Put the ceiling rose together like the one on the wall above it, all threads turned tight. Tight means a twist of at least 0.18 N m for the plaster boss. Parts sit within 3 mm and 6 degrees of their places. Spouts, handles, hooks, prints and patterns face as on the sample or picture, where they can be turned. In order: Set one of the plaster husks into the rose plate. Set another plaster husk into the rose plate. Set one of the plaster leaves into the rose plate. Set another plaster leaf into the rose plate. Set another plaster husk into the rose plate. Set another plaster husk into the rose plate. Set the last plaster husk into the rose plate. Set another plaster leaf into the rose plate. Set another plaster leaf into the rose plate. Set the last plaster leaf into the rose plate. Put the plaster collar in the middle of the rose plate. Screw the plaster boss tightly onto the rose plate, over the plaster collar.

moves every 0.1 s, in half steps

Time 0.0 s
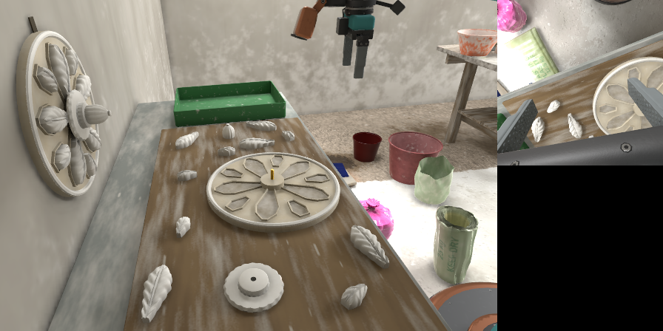C530 R561558464500600500499500400110

R502498498
E510497
E535489
E569479
E599470
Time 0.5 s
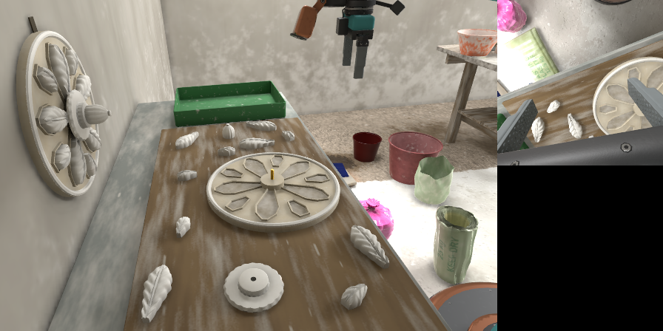C530 R561559464500600500499500400110

E614466
E608468
E582476
hold
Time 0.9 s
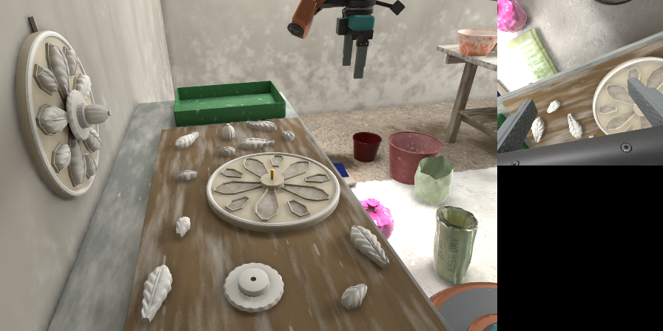C530 R561558464500600500499500400110

hold
hold
hold
hold
hold
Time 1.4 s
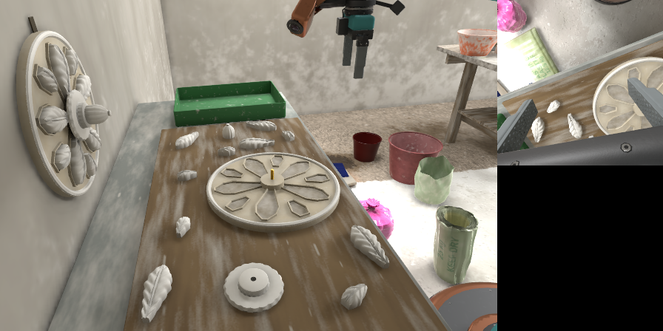C530 R561558464500600500499500400110

hold
E494507
E477529
E452562
E425598
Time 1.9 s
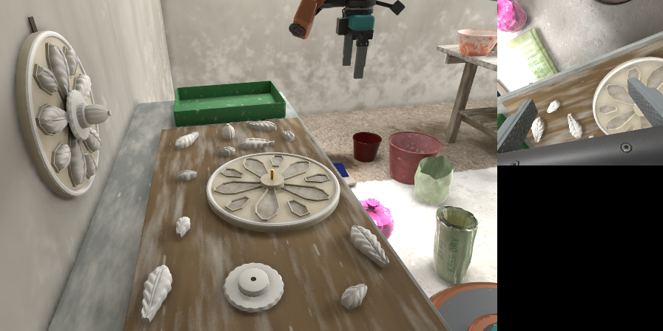C530 R561558464500600500499500400110

E403627
E390644
E387647
E396635
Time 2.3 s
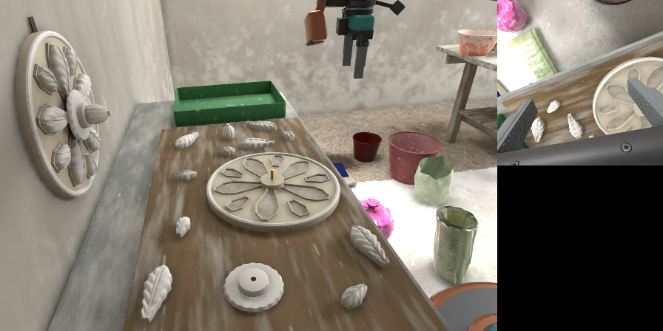C530 R561558464500600500499500400110

E415610
E444574
hold
hold
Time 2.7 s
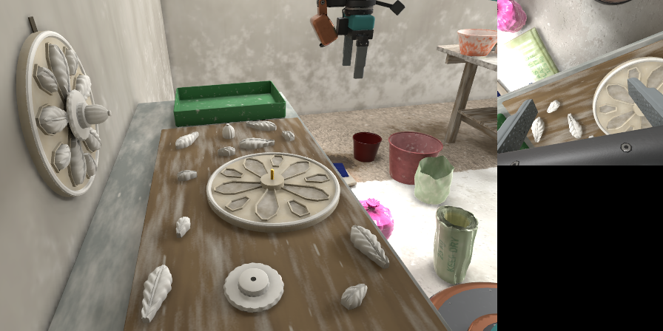C530 R561558464500600500499500400110

hold
hold
hold
hold
R494508504500496504460
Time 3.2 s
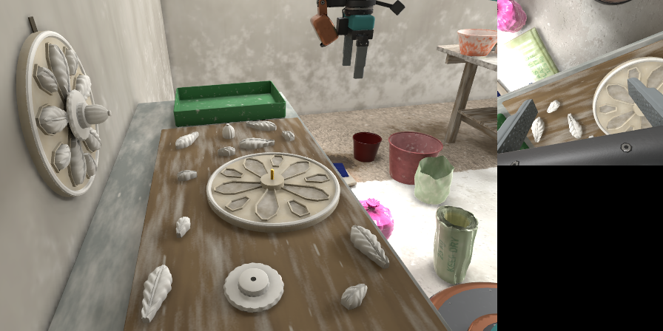C530 R561558464500600500499500400108

R484520514500492508460
R468544528500486514468
R454562540500480520500
R441582553499476526500
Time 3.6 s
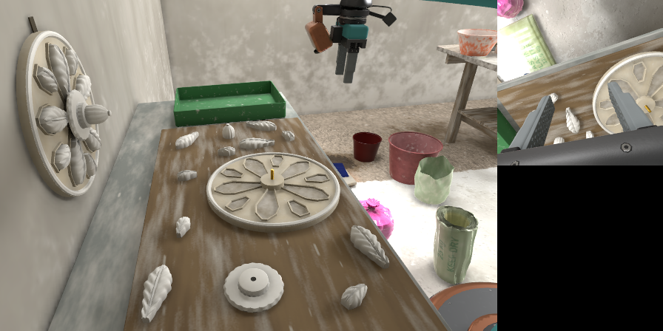C530 R556565468493600499506500400066

R431592559497472530500
R427598562495468534500
R424600563494468534500
R425600563495468534500
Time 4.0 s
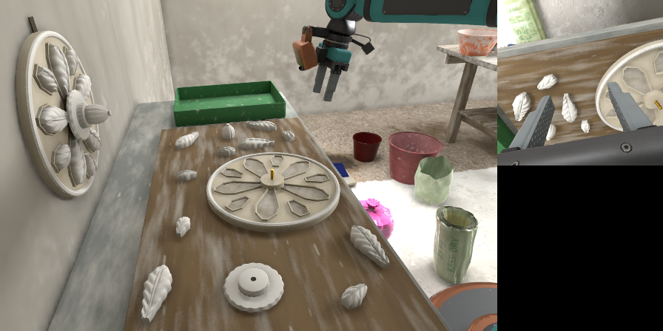C530 R545581478477597494523499403066

R425600564493468533500
R426600564492468533500
R427598561488468532500
R433594557487470530500
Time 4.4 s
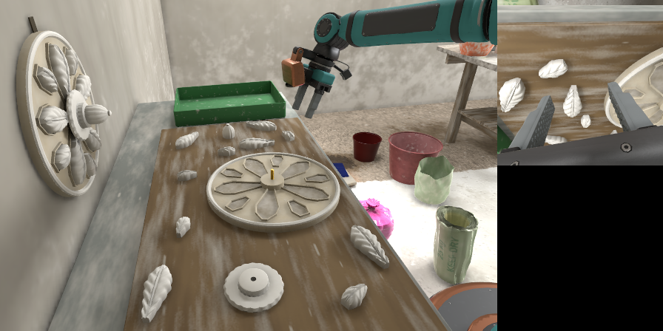C530 R534594487465592486537500407066

R439584551489474528500
R451566539490480522500
R465546530494484517500
R480526516
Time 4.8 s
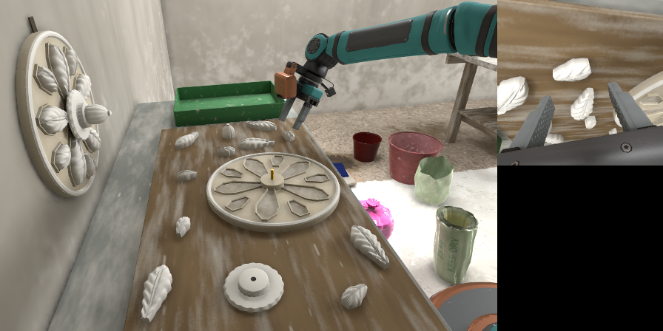C530 R525607494455586475550500413066

hold
hold
R501498498500500500500
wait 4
R504494498
hold
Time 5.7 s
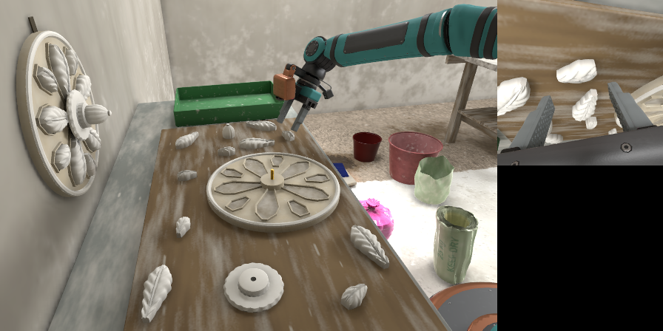C530 R524608495455585474551500414066

hold
hold
R502496497
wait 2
R501506498
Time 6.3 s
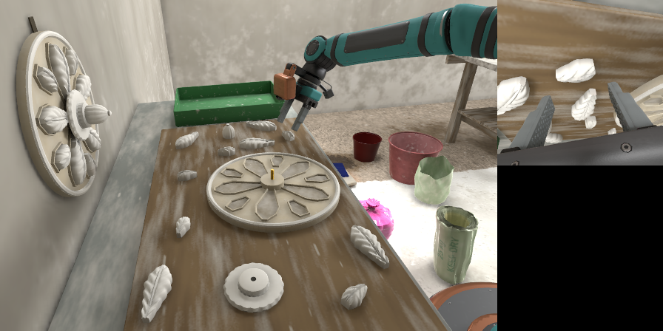C530 R524608495455585474551500414066

R501518498
R501530498500498500500
R501534498
R501530498
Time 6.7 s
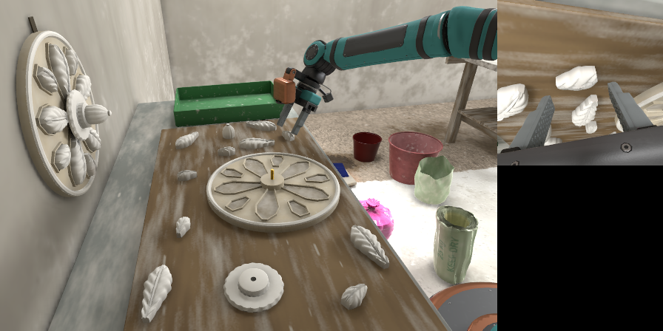C530 R524612495455585473551500414066

R501522498
hold
hold
hold
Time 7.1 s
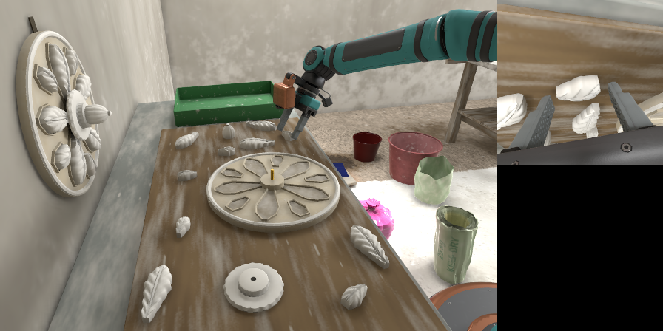C530 R524615495455585473551500414066

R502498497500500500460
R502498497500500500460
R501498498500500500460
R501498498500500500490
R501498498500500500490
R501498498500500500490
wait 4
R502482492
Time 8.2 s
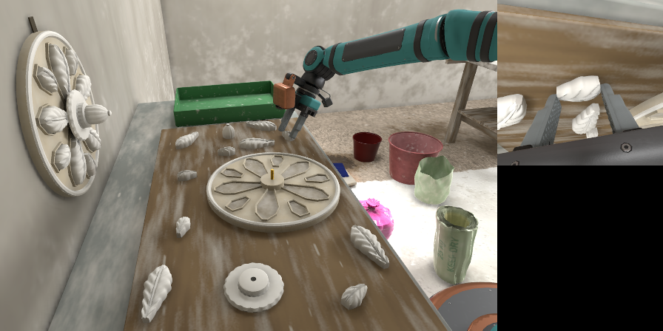C530 R524615495455585473551500414049

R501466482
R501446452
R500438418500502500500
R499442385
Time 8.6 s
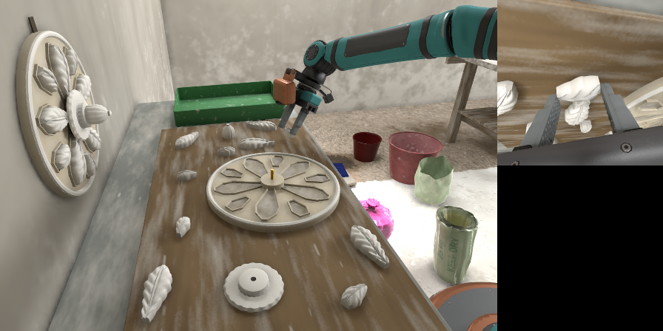C530 R524609490455585473551500414050

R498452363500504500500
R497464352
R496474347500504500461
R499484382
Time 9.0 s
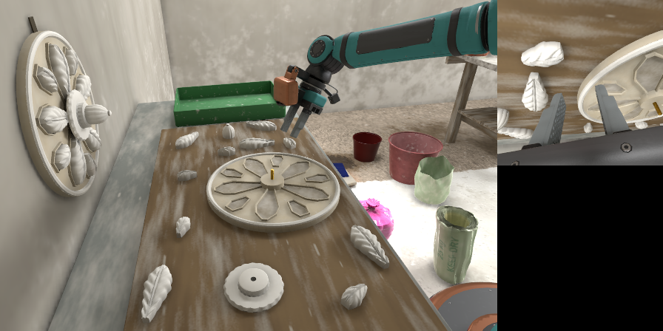C530 R523603471455585474550500413037

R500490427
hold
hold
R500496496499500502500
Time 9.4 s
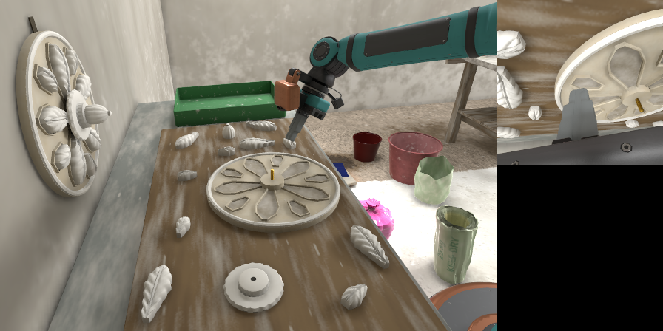C530 R523602459455585475549500413000

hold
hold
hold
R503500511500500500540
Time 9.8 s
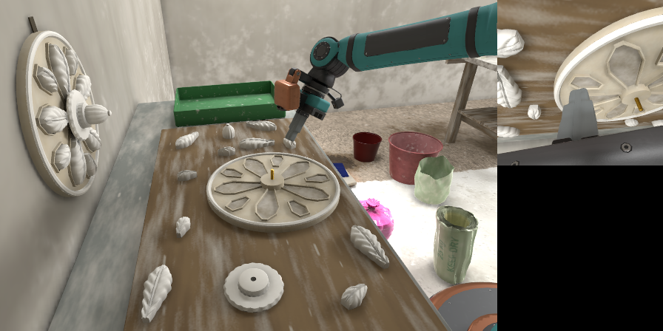C530 R523602459454585474549500413000

R503504527500502500540
R505512556500502500540
R506518579501504498540
R507522595501504498522
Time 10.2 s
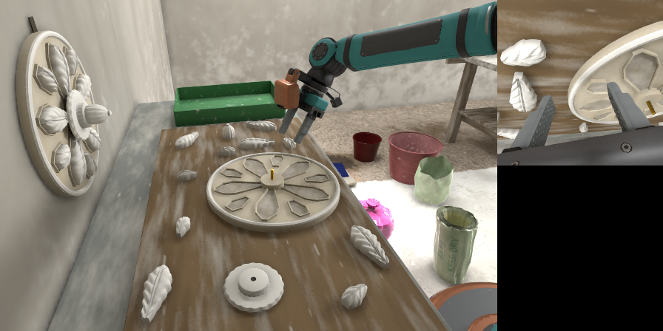C530 R523604468454585475548500412066

R506522597
R505518582
R506512560
R504506536502502501500
